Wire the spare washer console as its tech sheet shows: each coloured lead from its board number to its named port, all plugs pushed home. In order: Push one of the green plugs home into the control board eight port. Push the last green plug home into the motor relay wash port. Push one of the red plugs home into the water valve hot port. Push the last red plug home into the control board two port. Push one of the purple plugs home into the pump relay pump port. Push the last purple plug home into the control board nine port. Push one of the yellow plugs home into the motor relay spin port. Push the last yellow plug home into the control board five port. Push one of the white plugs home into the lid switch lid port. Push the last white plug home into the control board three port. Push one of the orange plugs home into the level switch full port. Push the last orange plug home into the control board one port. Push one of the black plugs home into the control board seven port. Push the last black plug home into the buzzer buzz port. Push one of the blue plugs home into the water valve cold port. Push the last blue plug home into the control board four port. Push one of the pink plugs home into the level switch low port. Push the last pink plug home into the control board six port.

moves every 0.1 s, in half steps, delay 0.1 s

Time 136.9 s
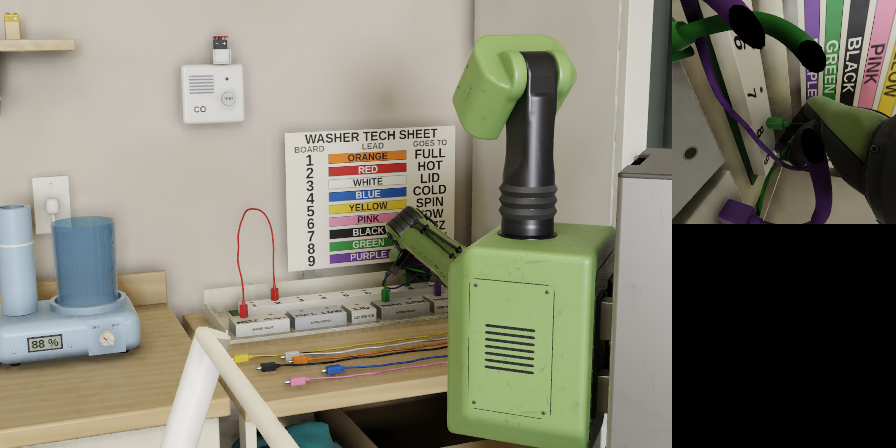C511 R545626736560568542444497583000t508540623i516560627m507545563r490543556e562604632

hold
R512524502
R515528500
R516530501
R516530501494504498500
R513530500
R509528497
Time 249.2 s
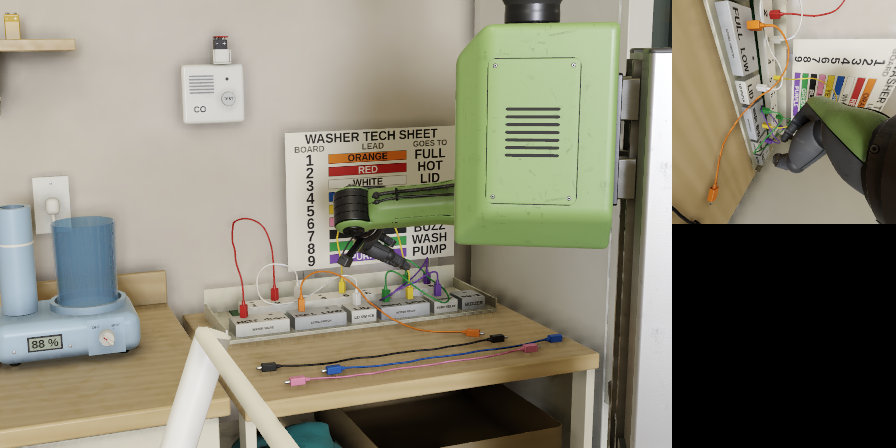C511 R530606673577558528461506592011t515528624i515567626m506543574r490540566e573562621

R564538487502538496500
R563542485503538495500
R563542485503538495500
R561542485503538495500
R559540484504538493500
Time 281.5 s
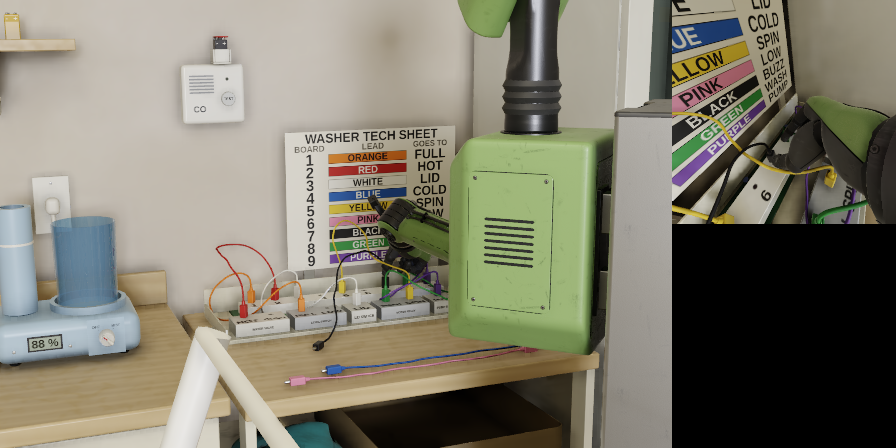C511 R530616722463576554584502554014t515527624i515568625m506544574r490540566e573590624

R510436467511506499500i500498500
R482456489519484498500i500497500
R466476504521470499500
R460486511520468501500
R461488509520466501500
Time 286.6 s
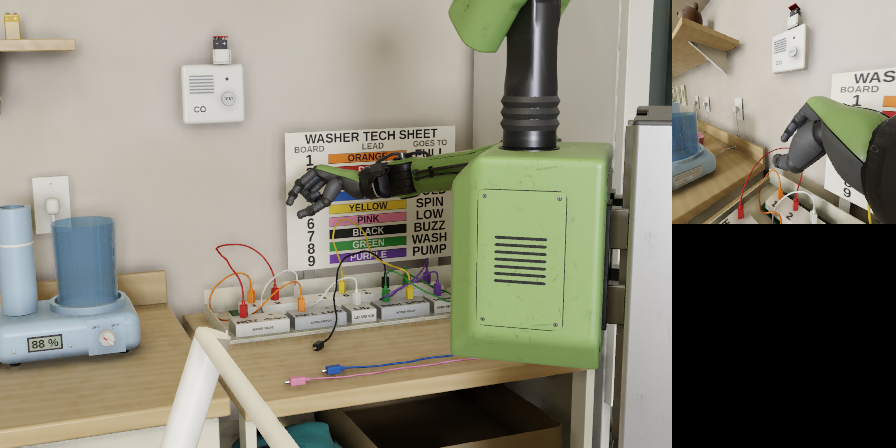C511 R478581690423563488446447566012t515528624i515566625m506544574r490540566e582555634

R498552499e500550500
R498548499e500548500
R498546499e500546500
R500544500e500546500
R499538502e500540500
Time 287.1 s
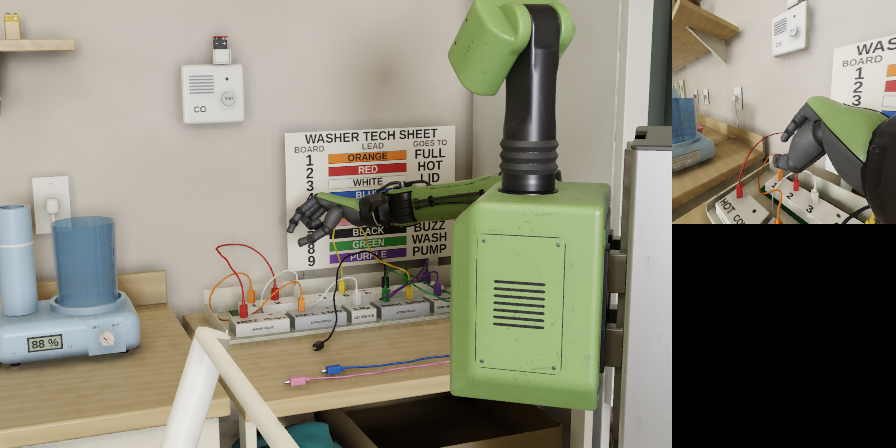C511 R478594690423563488446447566012t515528624i515566625m506544574r490540566e582568634

R499524502e498528499
hold
hold
hold
hold
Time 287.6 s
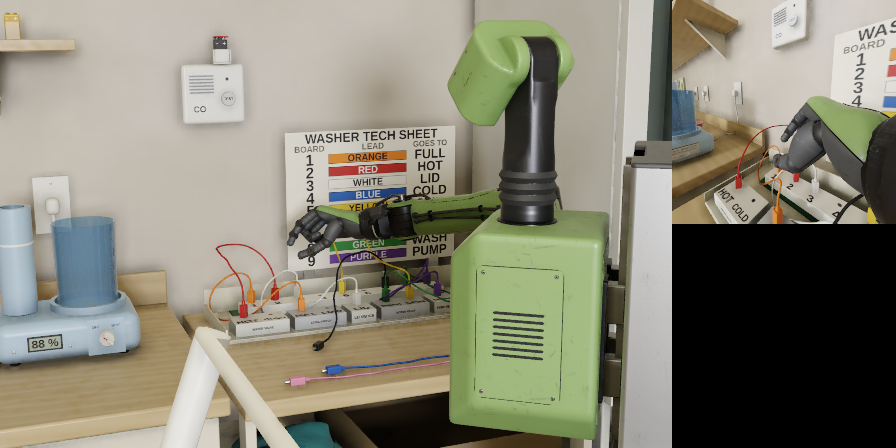C511 R478598690423563488446447566012t515528624i515566625m506544574r490540566e582572634

hold
R501502481492488492500
R506502461486476487500
R508500451481470483500
R510500450481470483500
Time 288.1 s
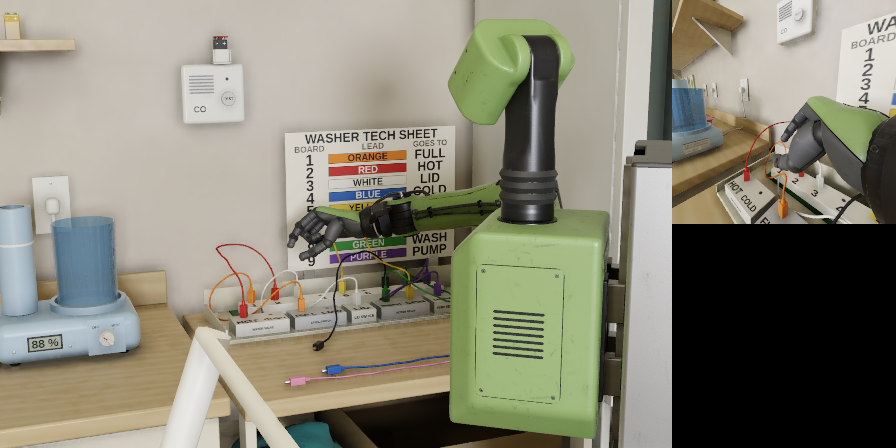C511 R479599685429566476437455563012t515528624i515566625m506544574r490540566e581565634

R512504451480470481500
R515506450480470481500
R517516449481472479500
R522530448481474477500
R528556453482478475500
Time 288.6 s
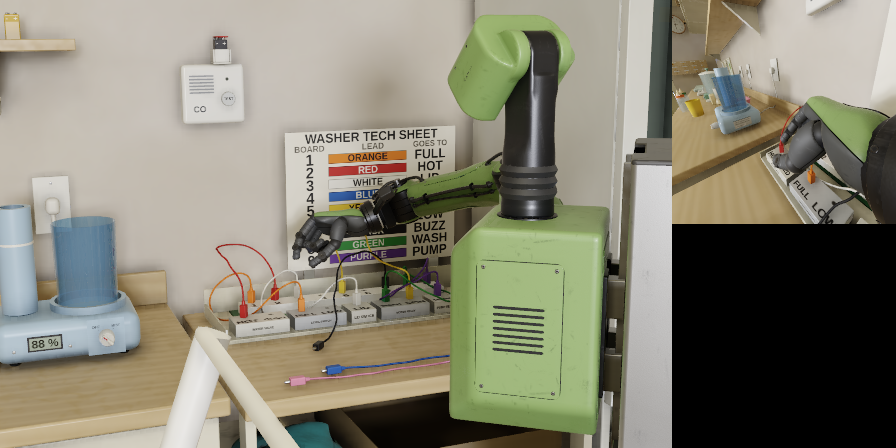C511 R483602671450570449416478550012t515528624i515566625m506544574r490540566e576558634

R533578462486482472500
R529594471494488474500
R521598481505492478500
R512584488511496485500
R505562493513500490500
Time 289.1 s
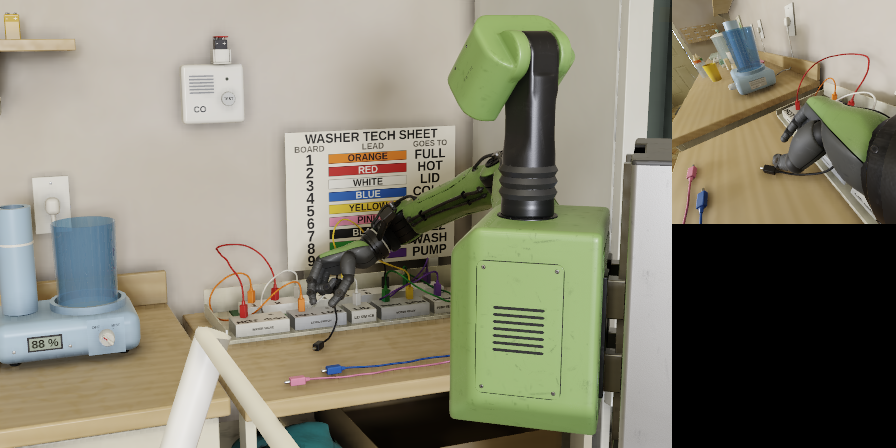C511 R491623663473575440409499540012t515528624i515566625m506544574r490540566e572560635

R501532498
R501512498505500498500
R500502500
hold
hold
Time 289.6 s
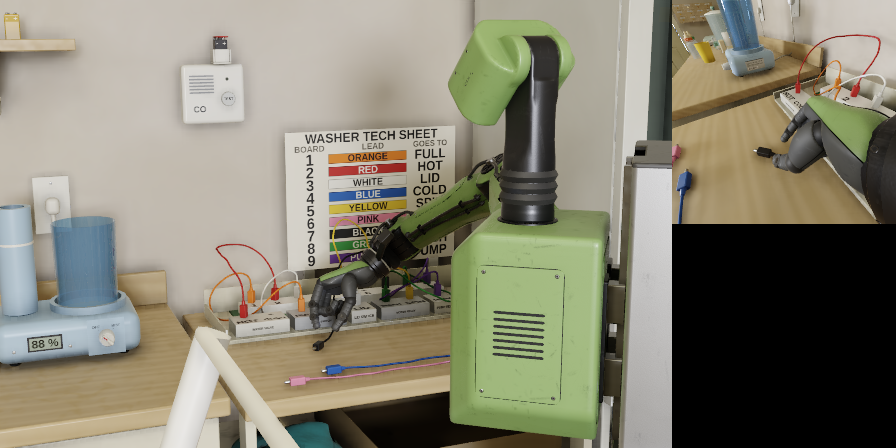C511 R492630662475579444408500540012t515528624i515566625m506544574r490540566e571560635

hold
hold
R494510484
R487522469498500499500
R487528464500500500500
R487526473503500499500
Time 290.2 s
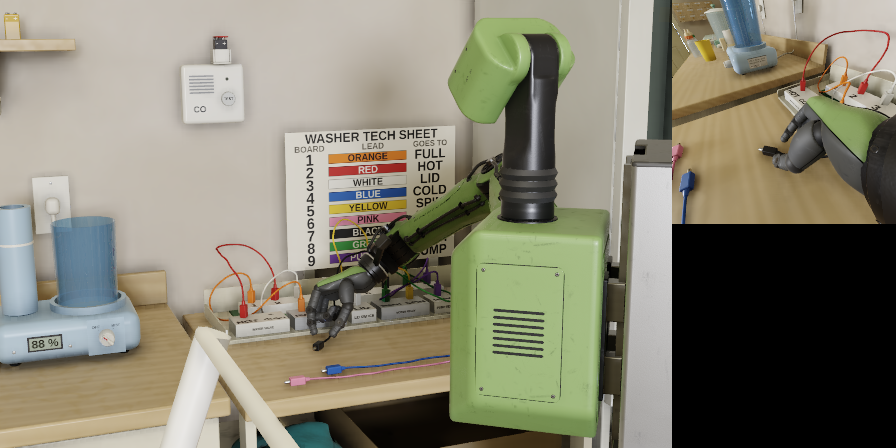C511 R490633658475579444408500540012t515528624i515566625m506544574r490540566e571561635

R492518484505500498500
R498512490
hold
Rt500501500i500498500
Rt501509498i502490498m500500498r500500498
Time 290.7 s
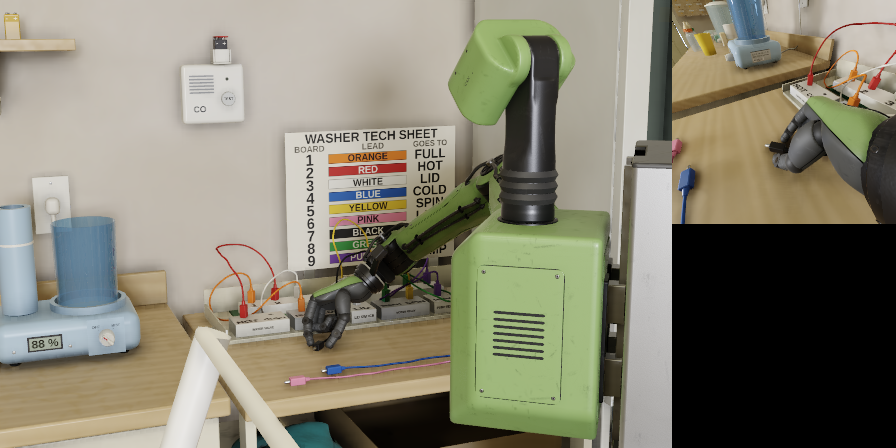C511 R489636656476580445408500540011t515528624i515566625m506544574r490540566e571561635

Rt501517495i503482494m500500497r500500497
Rt501518495i503483494m500500497
Rt500509498i501492498m500500497r500500497
Rt499500501i499501501m500500497r500500497
Rt499498501i499501501m500500497
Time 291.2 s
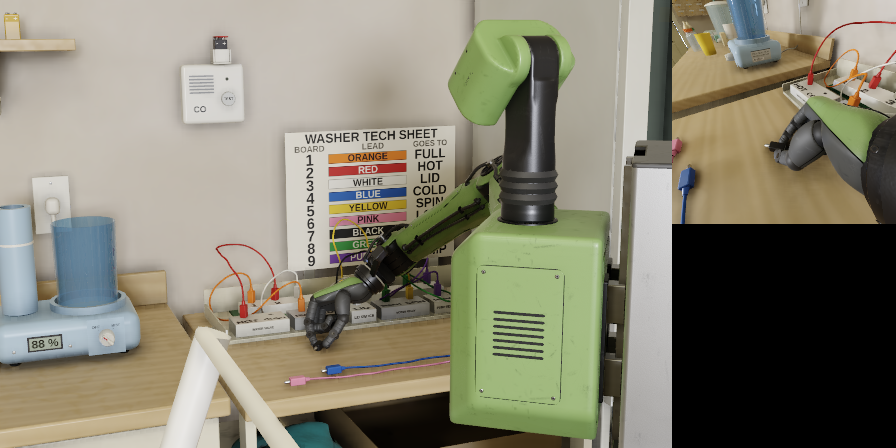C511 R489636656476580445408500540001t516535623i516559624m506544570r490541562e571561635

Rm500500497r500500497
Rt499500500i500498499m500500497r500501498
Rt499502499i500497498m500500497r500501498
Rt500504498i501495498m500500497r500501498
R499494497t500505498r500501498e500490500
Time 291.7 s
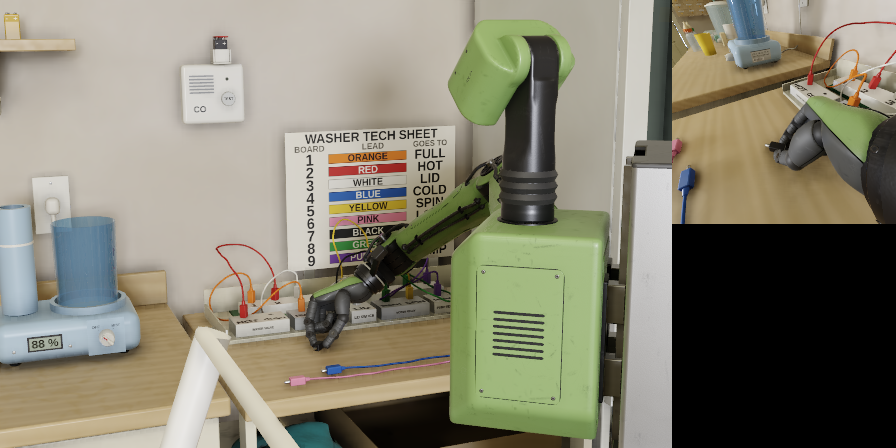C511 R489636656476580445408500540002t516534623i516559624m506544565r490542558e571561635

R500482500t499501500i500499500m500501498e500478500
R500466500m500501500e500466500
R501454498m500500501r500500501e500458500
R501442498m500499502e498450499
R501444498t501502500m500499502r500500502e498450499
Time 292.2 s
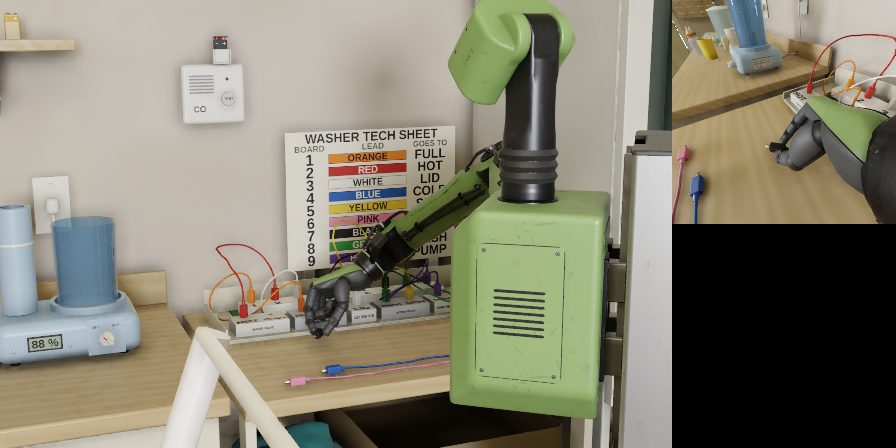C511 R489627656476580445408500540003t515533623i516559624m507544565r490542558e571552635

R501448498e498452499
R501454498i500498500e500454500
R503452499e500454500
R503450499e500452500
R501450498t500503499i500497499e500454500
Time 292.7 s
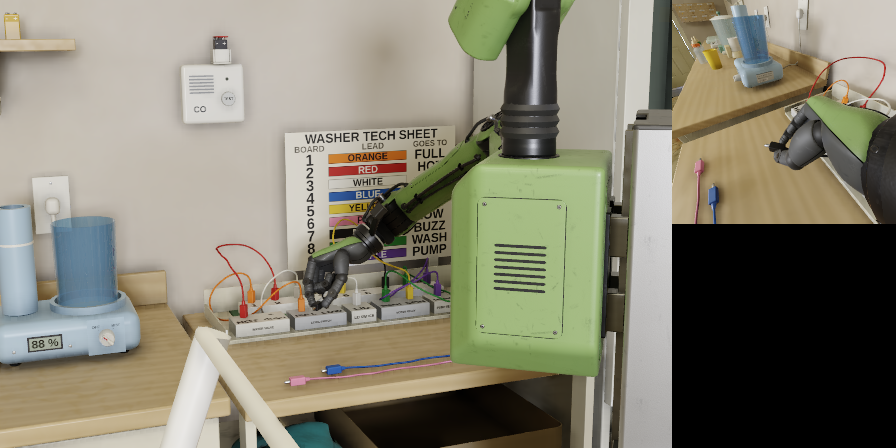C511 R489614656476580445408500540002t516534624i516560625m507544566r490542559e571540635

R501452498m500500501e500452500
R502452496r500499500e500454500
R501454498e500454500
R501462498e502456501
R501476498e502470501
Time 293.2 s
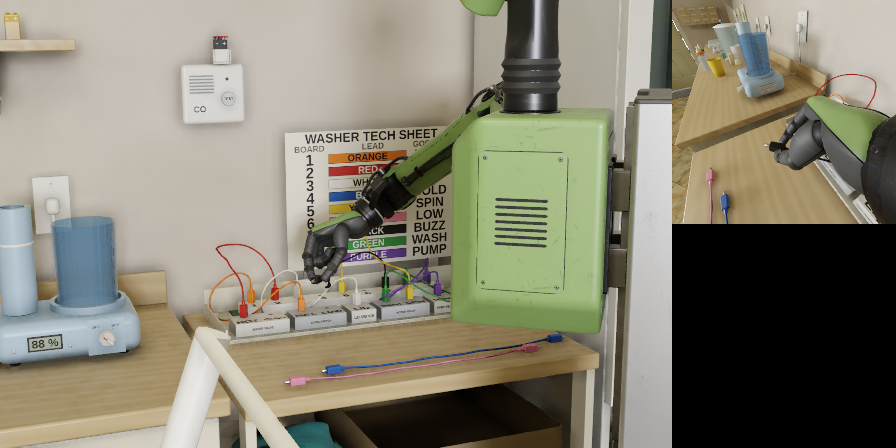C511 R489602656476580445408500540002t515534623i516560624m507544567r490541559e571527635

R501490498e500486500
hold
hold
hold
hold
R487492510509508510500
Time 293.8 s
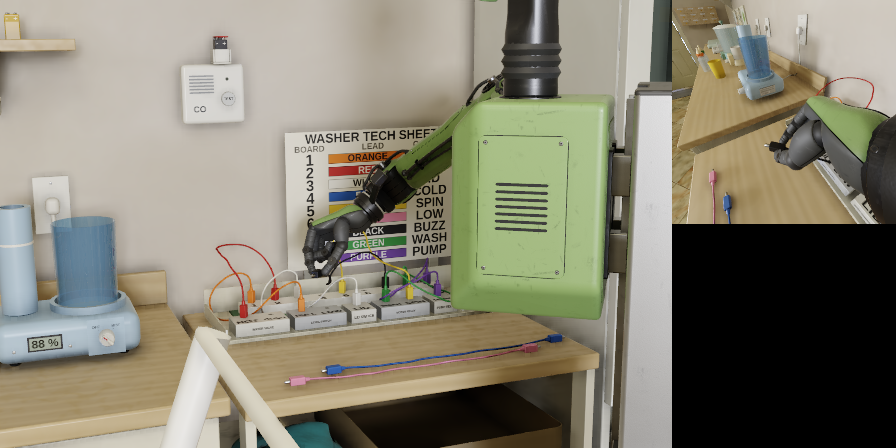C511 R489601655476580445408500540002t515534623i516560624m507544567r490541559e571526635

R474488520517516520500
R466486525522520525500
R465486522524522521500
R462486519526524515500
R463486517527526507500
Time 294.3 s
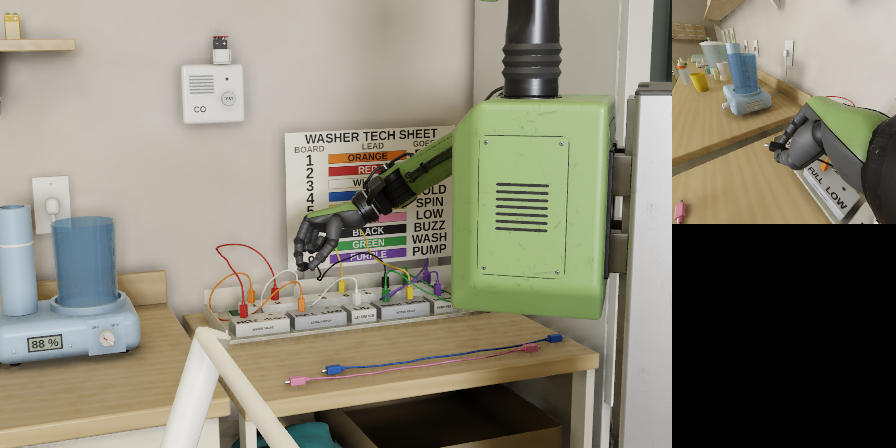C511 R481598661456582464417479552002t515534623i516560624m507544567r490541559e578531635

R468488515530526502500
R476492510529526497500
R482494506529526493500
R488494502531524489500
R494498498531522487500
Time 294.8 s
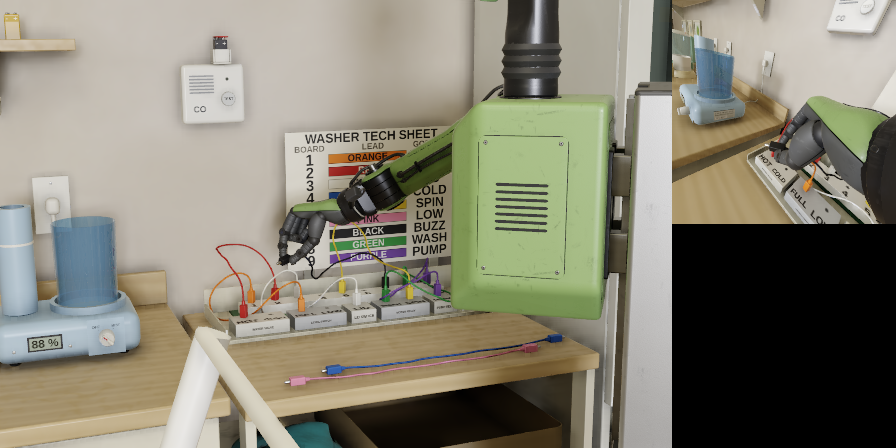C511 R474596665453588496429465562002t515534623i516560624m507544567r490541559e575526635

R502500494530520486500
R508500492530520485500
R511500489532518485500i501496499
R517500485532516485500
R523500486532516485500t501504499i501495499m500501499r500501500
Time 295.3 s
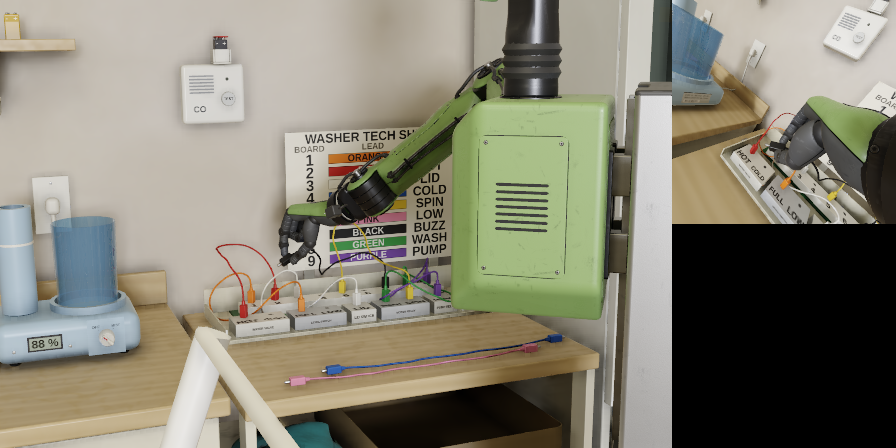C511 R476596665467590528435456562002t515534623i516559624m507544567r490541559e566518634

R531500489532516485500t501503499i500497499
R535500493532516485500
R544498499533518483500i500498500
R552496505533518483500i500497499
R562494513529520484500m500500501
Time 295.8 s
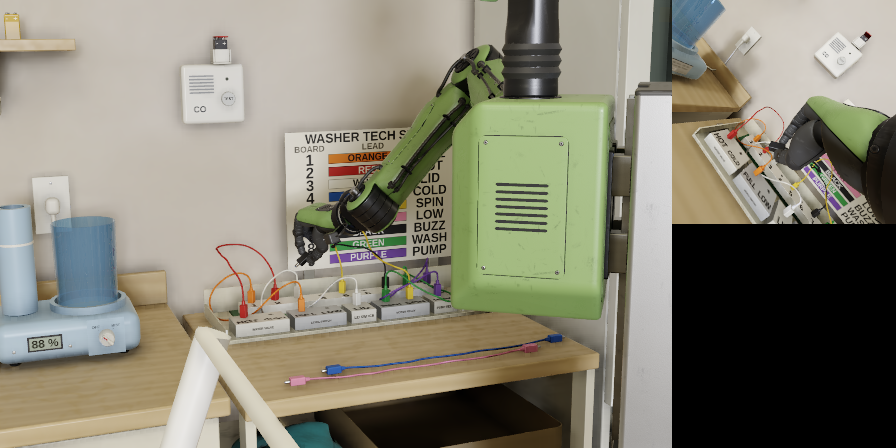C511 R486596664484581557438447557002t516534623i516560625m507544566r490542559e559516634

R571494521527522483500t500504499i501495498
R577494528525526482500t500503499i501497499m500500499r500500499
R579494533523528481500m500500499
R579494540517530481500t500502500i500498500
R580496542513530479500m500500501
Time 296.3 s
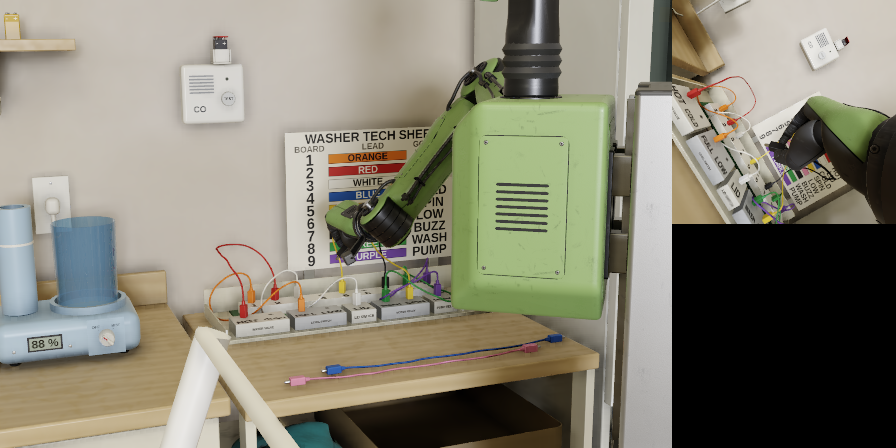C511 R505594671510566574441444558002t516534623i516559624m507544565r490542558e568525635

R583498546510532480500t500503499i500497499r500500501
R579500549509534480500t500505499i501495499
R576502551504534480500t500506498i501494498m500500499r500500499
R571504554500534480500t500507498i501493498m500500498
R567502558495534481500t500507498i501492498m500500497r500501498
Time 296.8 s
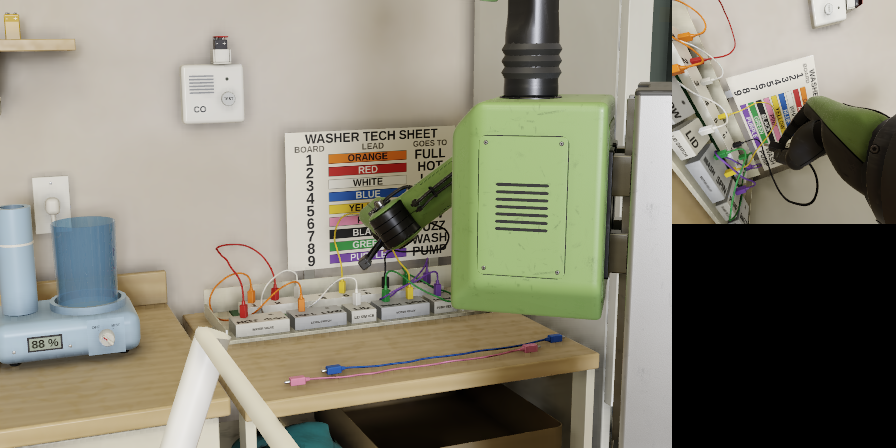C511 R526593683542557570451450571002t516535624i516559625m507544566r490542558e583540633

R562502563491534481500t500508497i501491497r500501498
R555502564487532484500
R552504567485530485500t500510497i501491497
R549504570479528487500m500501499
R550504573477526488500
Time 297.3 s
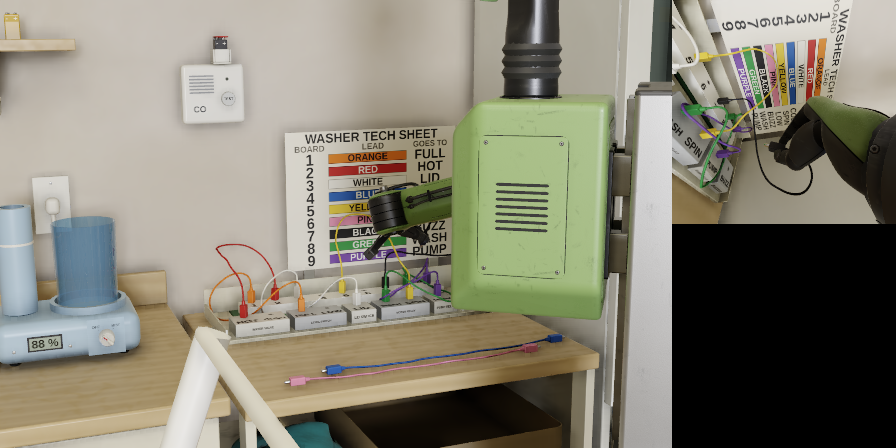C511 R542595699568556547467465588001t515535623i516558625m507544563r490543556e585560630

R552504572473524491500
R558506568471522492500
R562520559470518494500
R566538549472514495500
R550568532480502496500
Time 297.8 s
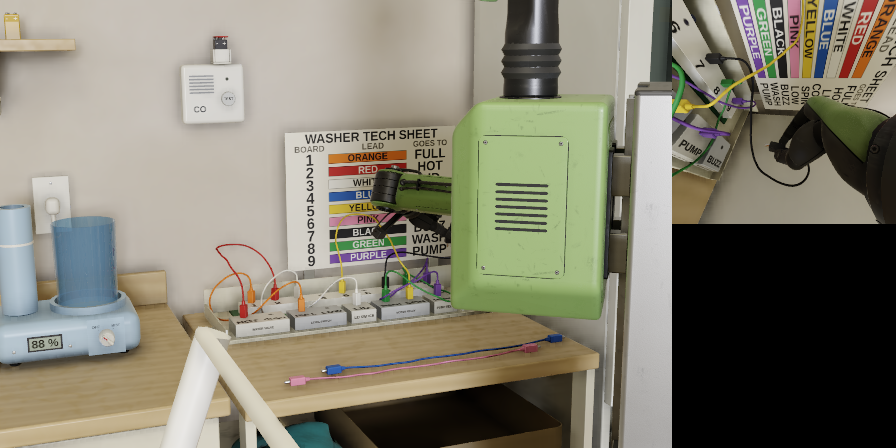C511 R557599715579559517485492599001t515535623i516558625m507545563r490543556e573568630

R530588517490490498500
R514586504496486498500
R507562499500488500500
R503532499t501506499i501494498
Rt501503500i500497499m500499501r500500501
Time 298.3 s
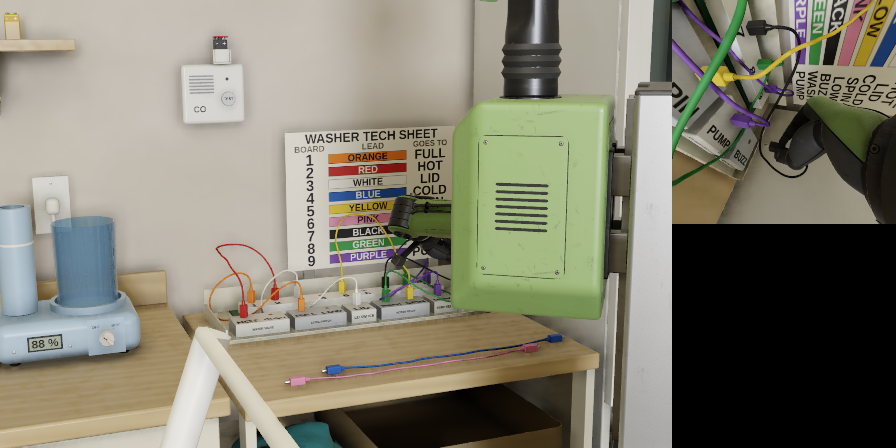C511 R563617717579559517479500598002t515535623i516558625m507545563r490543556e574574627

R499500502500500500500m499499502r500499502
Rm499499503
Rr500499502
R498500499500500500500
hold
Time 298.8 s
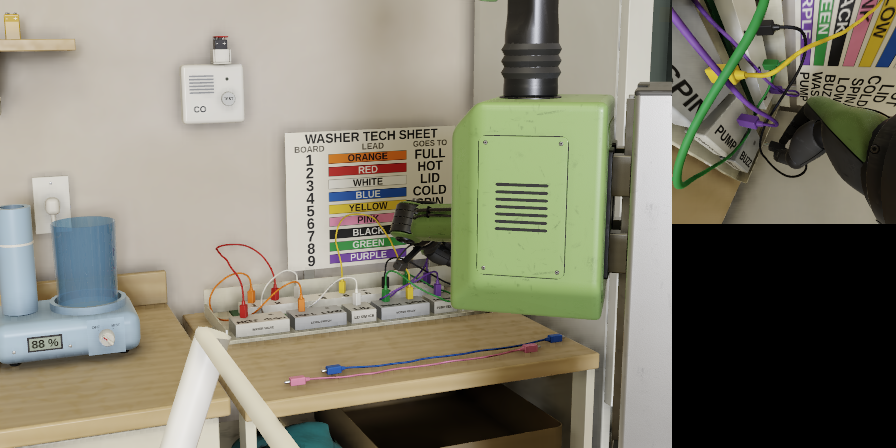C511 R563618717578560517478500598002t516534624i516559625m506544565r490542559e574574627

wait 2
R500494500
R501488498501500498500t500504499i501495499m500500502r500500501
R500472500502500494500
R501460498501500492500
R498456499501500492500
R498462499500500494500
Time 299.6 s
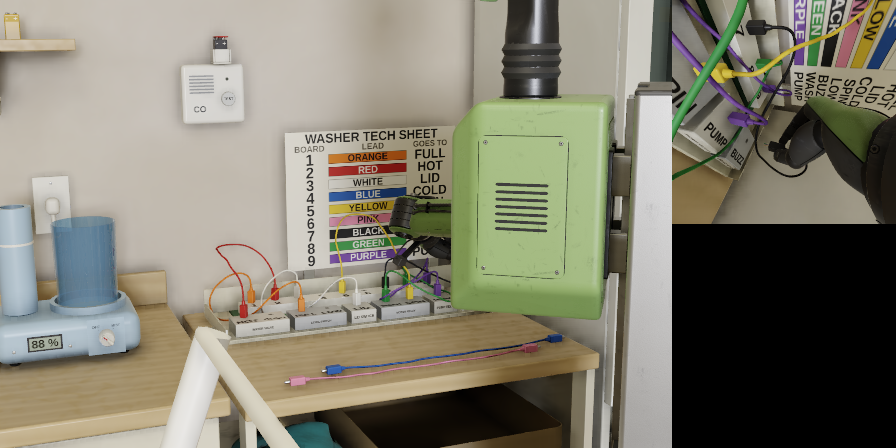C511 R563612717581556518478500598002t516534624i516559625m506544567r490542560e575571628

R498478499
R501490498
hold
hold
R500500500500500500500
R500510500e500510500
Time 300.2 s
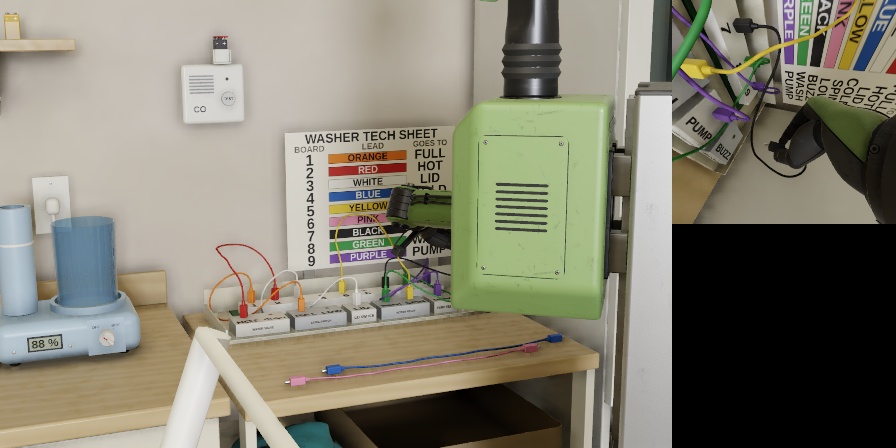C511 R563608717582554518478500598002t516534624i516559625m506544567r490542560e575570628

R500524500e500524500
R501538498e502538501
R500536500e502536501
R500522500e500524500
hold
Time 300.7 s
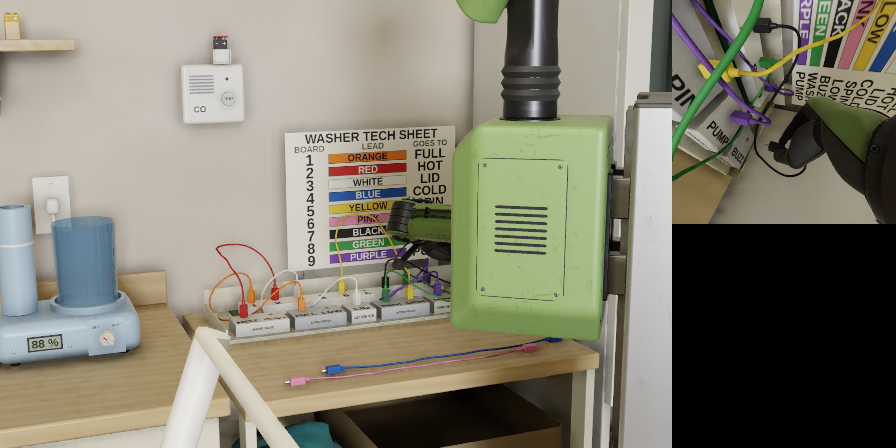C511 R563615717582554518478500598002t516534624i516559625m506544567r490542560e575578628

hold
hold
hold
hold
R498494499500496496500
R497492497498490488500
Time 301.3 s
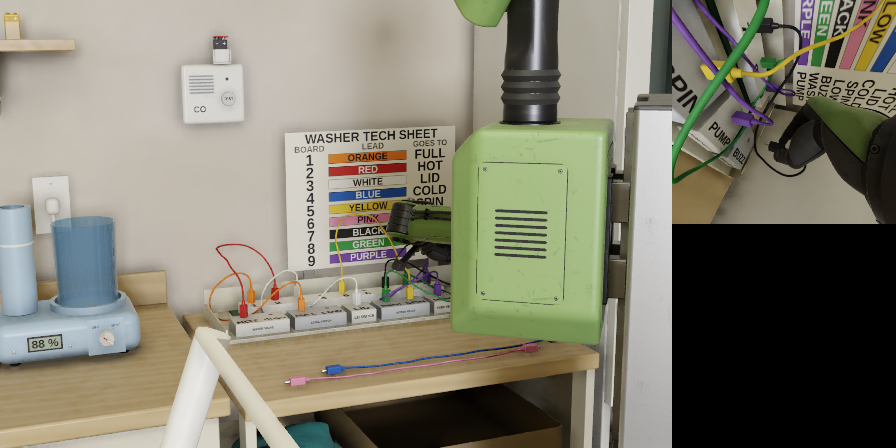C511 R563615717582554518478500598002t516534624i516559625m506544567r490542560e575577628

R499508497498486490500
R501530498500488496500
R501528498500492500500
hold
hold
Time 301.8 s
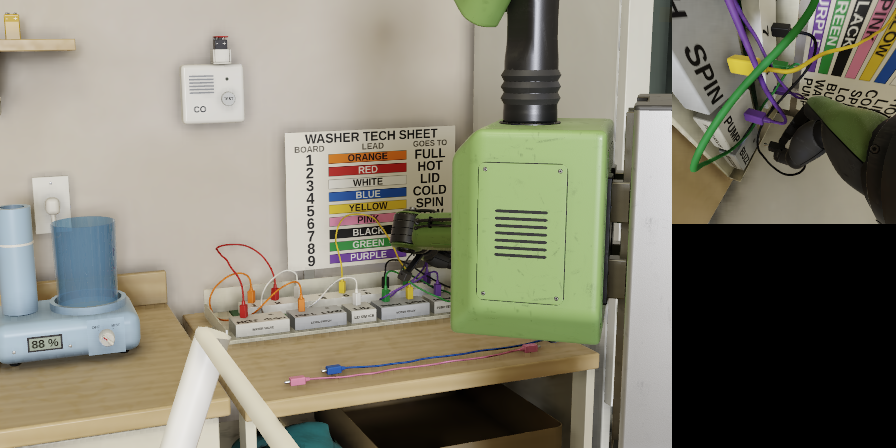C511 R563619717583550525470502595002t516534624i516559625m506544567r490542560e578578627

hold
hold
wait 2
R499504493503500499500
R499510487504498500500
R501518492504494500500
